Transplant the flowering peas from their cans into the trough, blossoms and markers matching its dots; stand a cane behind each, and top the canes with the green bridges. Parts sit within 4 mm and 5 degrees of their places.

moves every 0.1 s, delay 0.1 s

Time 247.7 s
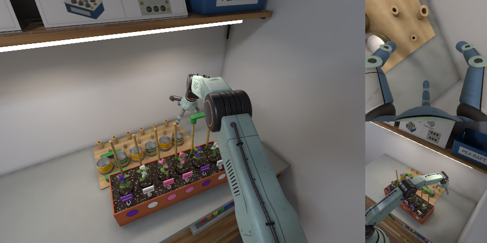C540 R499651445481592534556481581130t500427647i564537647m436537647e526570341

R499503502
hold
hold
hold
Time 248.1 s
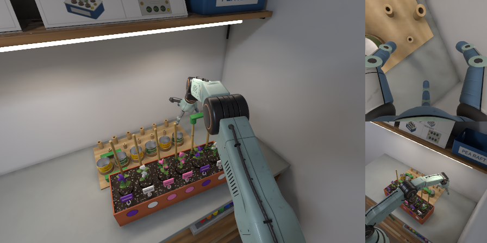C540 R498653447481592536555480581130t500427647i564537647m436537647e526573342

B500502500
B500505500
B500508500
B500510500
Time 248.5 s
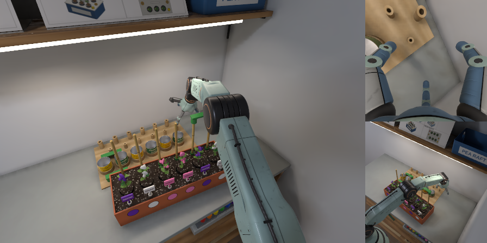C540 R498653447481591536555480581130t500427647i564537647m436537647e526572342

B500514500
B500517500
B500520500
B500522500
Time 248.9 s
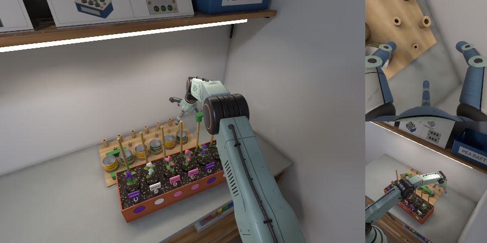C540 R498653447481591536555480581130t500427647i564537647m436537647e526572343

B500525500
B500527500
B500529500
B500531500
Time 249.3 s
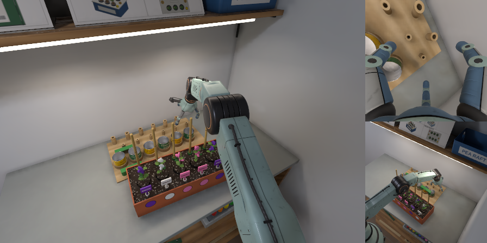C540 R498653447481592536555480581130t500427647i564537647m436537647e527572343

B500533500
B499535500
B499536500
B500537500
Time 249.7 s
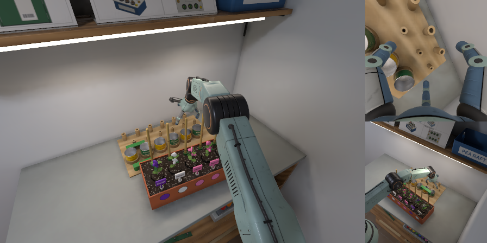C540 R498653447481592536555480581130t500427647i564537647m436537647e527572343

B500538500
B500539500
B500539500
B500539500
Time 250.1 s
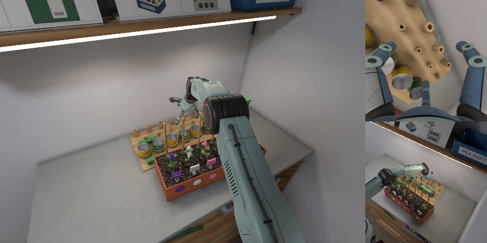C540 R498653447481592536555480581130t500427647i564537647m436537647e528572343

R501500500 B500539500
B500539500
B500538500
B500537500
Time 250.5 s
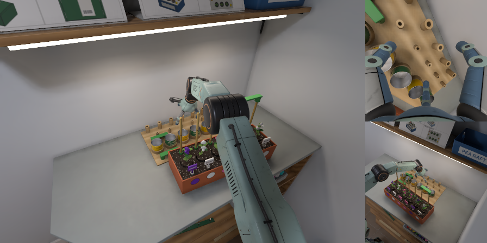C540 R499653447481592536555480581130t500427647i564537647m436537647e528572343

B500536500
B500535500
B500533500
B500531500
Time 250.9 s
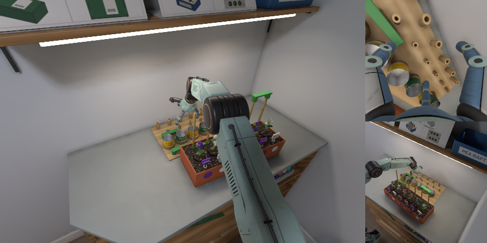C540 R499653447481592536555480581130t500427647i564537647m436537647e527572343

B500529500
B499527500
B499525500
B500523500
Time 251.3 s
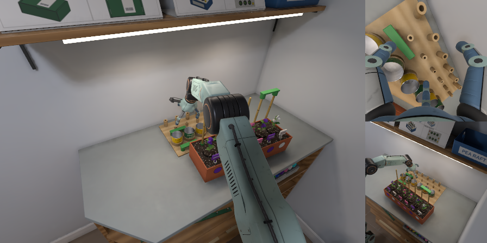C540 R499653447481592536555480581130t500427647i564537647m436537647e527572343

B500520500
B500517500
B500514500
B500511500
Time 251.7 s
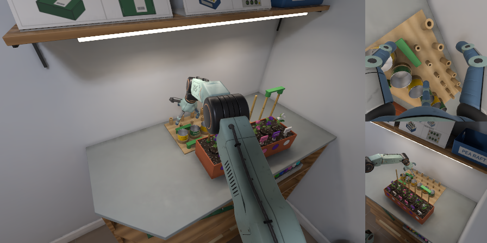C540 R499653447481592536555480581130t500427647i564537647m436537647e527572343

B500507500
B500504500
hold
hold
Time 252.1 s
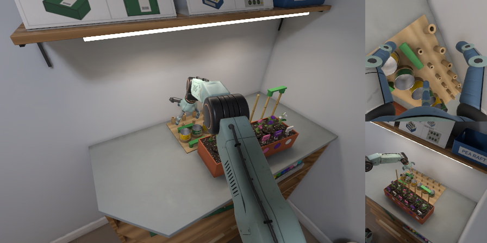C540 R499653447481592536555480581130t500427647i564537647m436537647e526572342

hold
hold
hold
R500500501
hold
